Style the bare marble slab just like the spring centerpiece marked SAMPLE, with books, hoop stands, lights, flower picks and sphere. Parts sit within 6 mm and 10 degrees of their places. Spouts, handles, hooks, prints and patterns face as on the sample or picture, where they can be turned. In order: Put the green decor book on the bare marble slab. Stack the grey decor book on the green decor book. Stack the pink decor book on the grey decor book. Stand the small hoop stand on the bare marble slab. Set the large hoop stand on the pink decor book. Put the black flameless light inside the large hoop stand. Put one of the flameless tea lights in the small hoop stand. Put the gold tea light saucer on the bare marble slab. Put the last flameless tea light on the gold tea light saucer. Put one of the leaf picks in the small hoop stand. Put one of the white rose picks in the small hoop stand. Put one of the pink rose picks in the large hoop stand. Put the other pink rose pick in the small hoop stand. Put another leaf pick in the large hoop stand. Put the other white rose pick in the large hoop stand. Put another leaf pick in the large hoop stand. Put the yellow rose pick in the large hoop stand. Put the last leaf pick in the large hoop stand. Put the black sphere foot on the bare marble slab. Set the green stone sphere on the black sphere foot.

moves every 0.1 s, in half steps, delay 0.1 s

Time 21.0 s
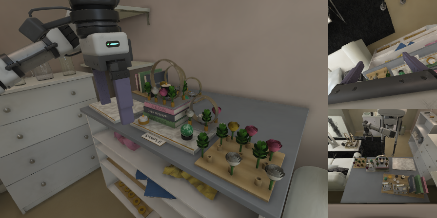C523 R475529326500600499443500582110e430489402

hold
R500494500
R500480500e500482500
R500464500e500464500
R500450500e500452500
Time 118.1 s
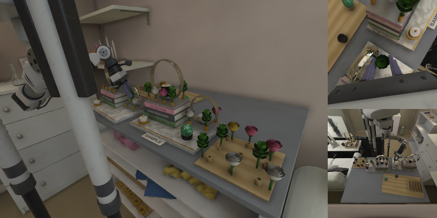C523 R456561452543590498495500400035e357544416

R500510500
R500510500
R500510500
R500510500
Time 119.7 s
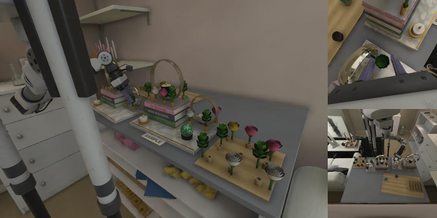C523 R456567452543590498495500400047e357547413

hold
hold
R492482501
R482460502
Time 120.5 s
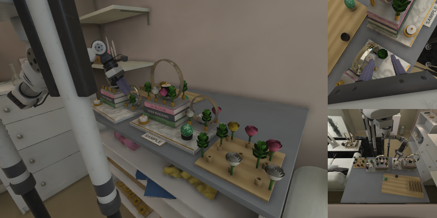C523 R452554451542591498494501400047e355541414

R555396464515528505500
R564396460517530505511
R568396459517530505500
R570396458517532505500
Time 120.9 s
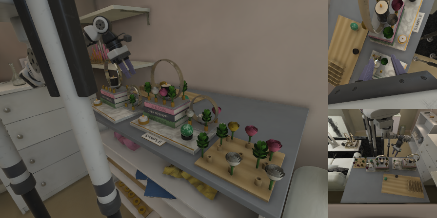C523 R463532444539592501474512404047e360524431

R573400453517534507500
R577406447517534507500
R581420435519538506500
R583438424520540508500
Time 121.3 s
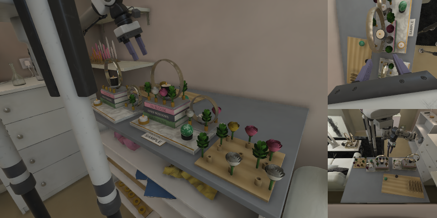C523 R478512434534594504452521415058e377500448

R586466413519542510500
R586488406519540510500e635422529
R580514402518540509500
R575532399515538507500
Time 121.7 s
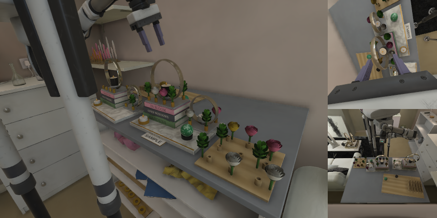C523 R496506415529595508428527437058e403480456

R568548400513534508500
R563558402513532508500e640468489
R562562404512532509500e656502485
R562564404512532509500e658512474
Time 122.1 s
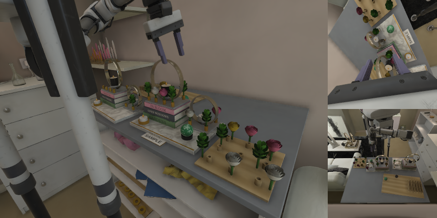C523 R509516394525596512413528460058e432470455

R563564403512532509500e650502456
R562562404512532509500e648516446
R562562404510532511500e648538437
R562564404510532511500e635538427
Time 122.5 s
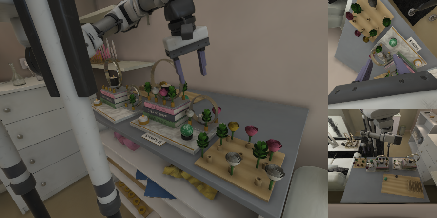C523 R522529374521597515404523484058e464472447

R563564403510532509500e617524416
R563562403510532509500e605524408
R563562403510532511500e596530405
R562564404508532512500
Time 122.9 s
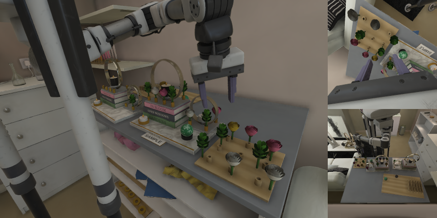C523 R535542353517597518401515508058e490478430

R562564404508532512500e575528393
R562562404508530510500e563526391
R558558412508528510500
R552552424505526509500
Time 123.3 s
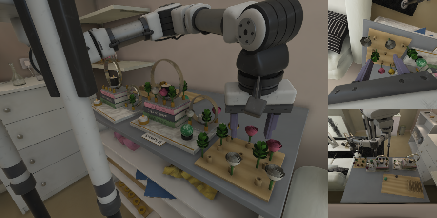C523 R548556333513597522405506530058e507484407

R540538444503520508500
R527526463502514506500
R515514482
hold
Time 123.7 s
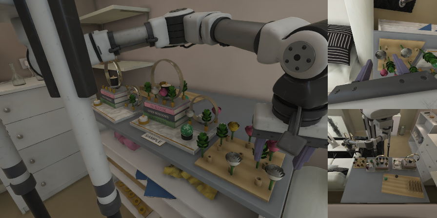C523 R555563322510597523410499543058e513490391

hold
hold
hold
hold
R503514503
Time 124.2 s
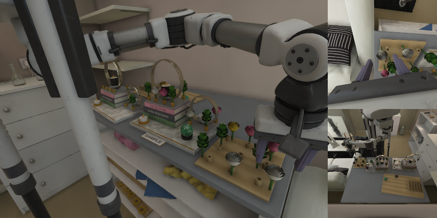C523 R555563322510597523410500543058e513491391

R505528509
R506536511
R506536511500500500475
R505534509
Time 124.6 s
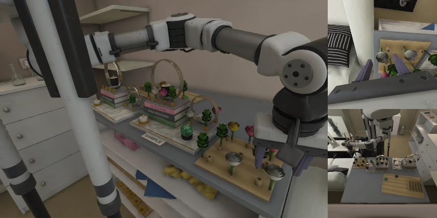C523 R556569324510597523410499543058e513493391

R505530507
R501518504
R501508502
hold
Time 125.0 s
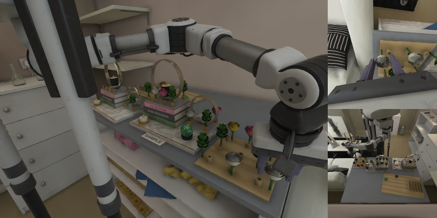C523 R557574325511597523410500543036e514496392

hold
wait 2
R500480500
R498458501
R491432512499502498500
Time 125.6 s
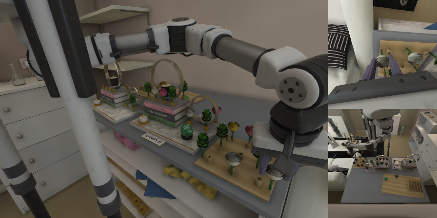C523 R557573325510597523410500543035e514496392

R482416528
R466416554
R449426577501502502500
R441434593
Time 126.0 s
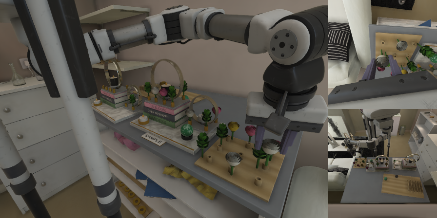C523 R553557331512597523410501544035e510486400

R438438596
R437440597501502502500
R437442597
R437442598
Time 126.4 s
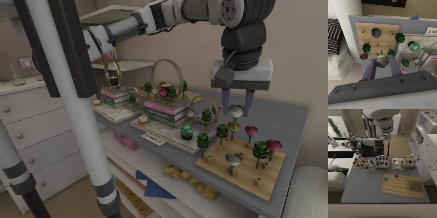C523 R540543350512597522411501545035e497477420

R437442598501502502500
R437442597
R437442597
R437442597e393496570
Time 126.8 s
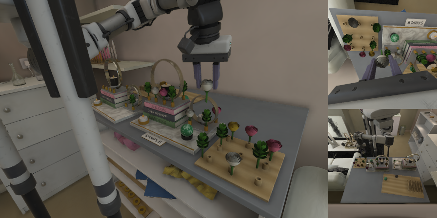C523 R527531370512597522411500547035e478470437

R437442598500502500500
R437442598
R437442598501502502500
R439442598
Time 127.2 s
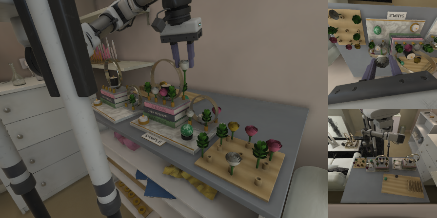C523 R514518391513597521412501547035e454470451

R437444598501502502500e369496521
R433450598e362496511
R426460598501502502500e354494496
R422478597e351502487
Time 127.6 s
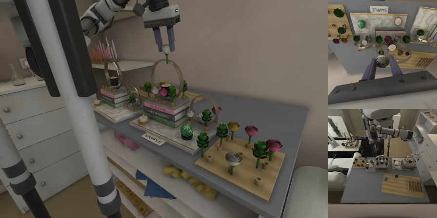C523 R501507411513597521413501549035e427471456

R417494595500502500500e350512477
R412514588e352522465
R410534583500502500500e353522450
R411554572501502502500e364530444
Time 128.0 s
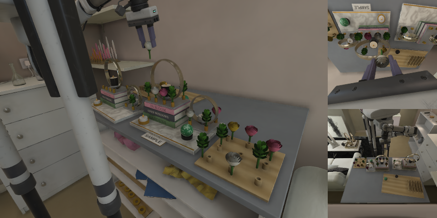C523 R484505431514597521414501550035e396474451

R412568563e385558451
R415580553503502501500e402584456
R417586548e409594452
R420590543500502500500e418592442
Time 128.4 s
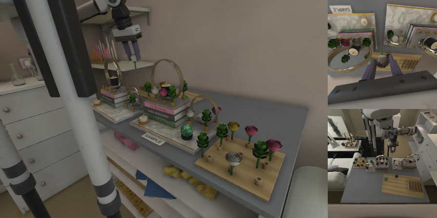C523 R465519444514597521414501552035e371486441

R419590541
R419590541501502502500
R424590542501502502500
R438588541
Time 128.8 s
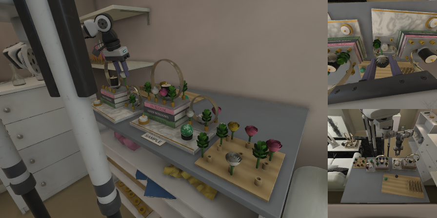C523 R448538453514597521415501553035e354505427

R457584541
R487572536
R511558532
R522546526500502500500
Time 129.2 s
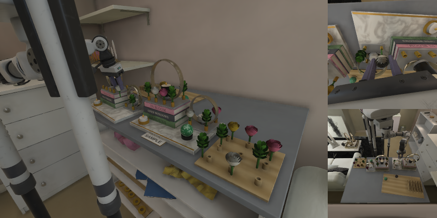C523 R439555462514597521416501554035e349517417

R520536521e515522518
R510520511
hold
hold
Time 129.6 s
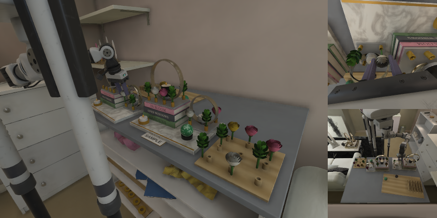C523 R443563466514597521416501554035e352521421

hold
hold
R502500499
R502504499502500499500
R502508499
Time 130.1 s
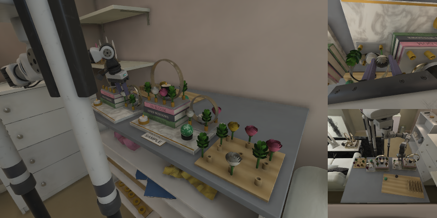C523 R443563466514597521416501554035e352521421

R500510500
R500510500
R500510500
R500510500
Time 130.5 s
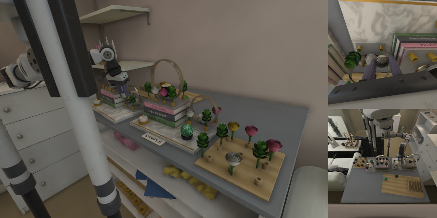C523 R443565466515597522416501554035e351522420

R500510500
R500510500
R500512500
R500512500
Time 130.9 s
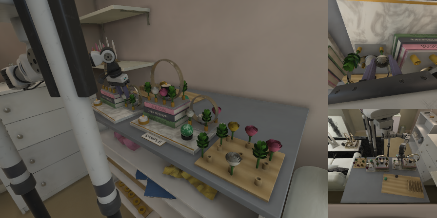C523 R443567466515597522416501554035e351523420

R500510500
R500508500500500500512
R500506500
hold
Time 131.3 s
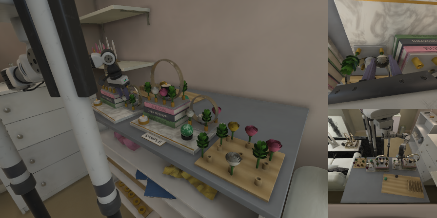C523 R443569466515597522416501554037e351524420

hold
hold
hold
hold
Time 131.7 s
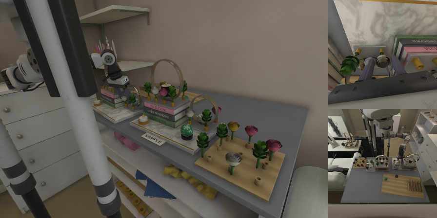C523 R443570466515597522416501554047e351524419

R496480495
R496458489e496484499
R502434482500496500500e499472509
R512418474500494500500e508460523
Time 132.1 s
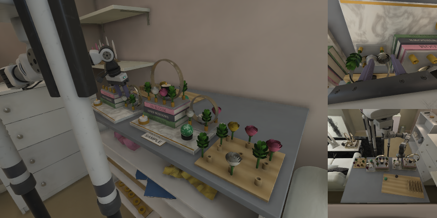C523 R443564464515597522416501554047e351522419

R534406463500490500500e524446544
R552400454501486502511e538434565
R564398452503484501500e554418576
R564398452503484501500e558380562
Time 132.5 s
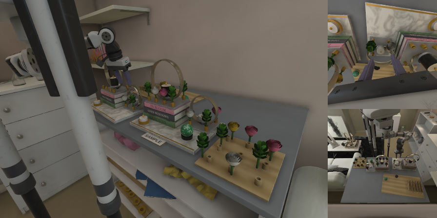C523 R451544456512596523412500547047e355511428

R563398450501484502500e565366551
R564400448500484500500e577378543
R572406445500482500500
R577416443502482499500
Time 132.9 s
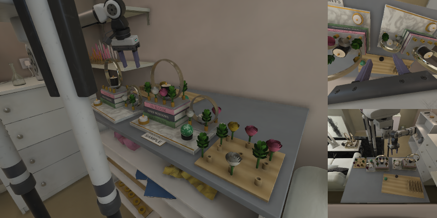C523 R464522446508596526407499536058e369486440

R586432436503480501500e616406533
R592448429503480501500e629416529
R597472426504480499500e643430522
R600494422504480499500e657464530
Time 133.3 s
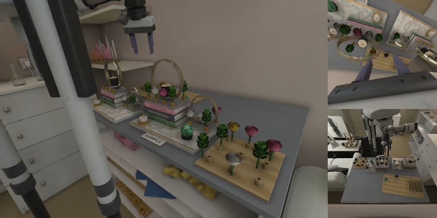C523 R482509432503596528403497522058e393466446

R600516422504480499500e664490527
R599534425502482499500e665504516
R595548426502484499500e658510502
R591556428504484499500e655524494
